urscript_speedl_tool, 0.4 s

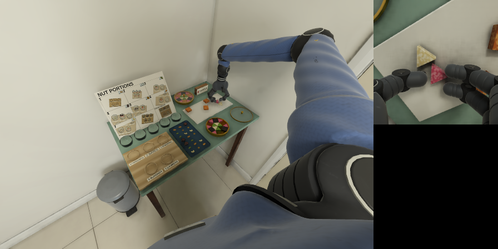R 235 708 892, 0 100 -1, -100 0 -7, 24, tips 0 -24 159, 15 22 160, -15 22 160. Base. Camera 1533, 0 74 67, 100 0 0

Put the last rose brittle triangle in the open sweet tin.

speedl(in_tool([-0.001, 0.001, 0.013, 0.00, 0.00, 0.00]), a=5)
rq_move(235)
set_thumb([0.000, 0.012, 0.000])
set_index([0.000, -0.018, 0.000])
set_middle([0.000, -0.018, 0.000])
set_base([0.000, 0.000, 0.000])
